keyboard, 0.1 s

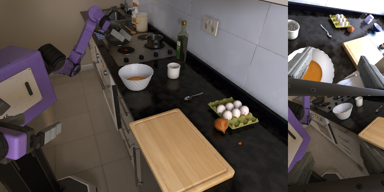R -276 349 366, 16 42 89, 97 10 -22, 94. L -104 370 1028, 79 48 -39, -26 -30 -92, 94. Camera 671, -1 59 81, 100 2 0

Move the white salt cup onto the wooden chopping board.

L> d18 f13 w6 i1 q2 j2
